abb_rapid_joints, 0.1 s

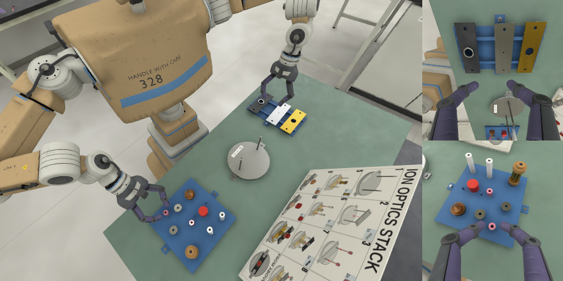R joints 64 63 -61 135 -72 -30 -146, 403 -266 55, 53 25 -81, 42 -91 0, 25, tips 0 -21 146, 0 20 146. L joints 119 56 -107 123 -75 18 -11, 344 287 111, 3 -20 -98, 98 18 -1, 51, tips 0 34 146, 0 -34 146. Torso joints 423. Base. Camera 621 -205 663, -44 30 -85, 63 78 -5
T_ROB_R: MoveAbsJ [63.9,63.3,-61.2,135.0,-71.7,-30.2,-145.7], vmax, fine, tool0;
T_ROB_R: g_MoveTo 24.8;
T_ROB_R: Set_thumb [0.0,-21.1,145.9];
T_ROB_R: Set_index [0.0,20.3,146.4];
T_ROB_L: MoveAbsJ [119.5,56.1,-107.0,122.7,-74.6,18.2,-11.1], vmax, fine, tool0;
T_ROB_L: g_MoveTo 51.0;
T_ROB_L: Set_thumb [0.0,34.1,146.2];
T_ROB_L: Set_index [0.0,-33.6,146.5];
Set_torso [423.5];
Set_base [0.0,0.0,0.0];

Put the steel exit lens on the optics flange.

T_ROB_R: MoveAbsJ [63.9,63.3,-61.2,134.9,-71.6,-30.2,-145.7], vmax, fine, tool0;
T_ROB_R: g_MoveTo 25.1;
T_ROB_R: Set_thumb [0.0,-21.1,145.8];
T_ROB_R: Set_index [0.0,20.6,146.5];
T_ROB_L: MoveAbsJ [120.4,53.8,-112.0,120.9,-73.4,16.4,-12.1], vmax, fine, tool0;
T_ROB_L: Set_index [0.0,-32.8,146.7];
Set_base [0.1,0.3,0.0];
